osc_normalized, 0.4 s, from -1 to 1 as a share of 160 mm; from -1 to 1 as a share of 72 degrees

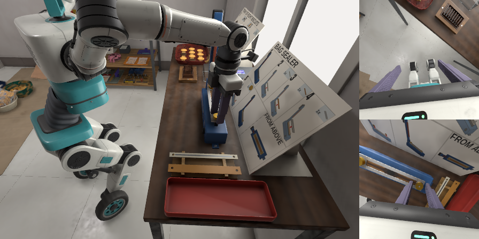R 310 -595 96, -1 0 -100, -48 -88 0, 44. L 373 6 210, 0 0 -100, 0 -100 0, 128. Base. Camera -115 -870 504, 51 55 -66, 74 -67 1

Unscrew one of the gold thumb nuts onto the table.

[-0.003, 0.003, -0.006, 0.000, 0.000, 0.000, 0.76, 0.000, 0.000, 0.000, 0.000, 0.000, 0.000, -1.00, 0.000, 0.000, 0.000]
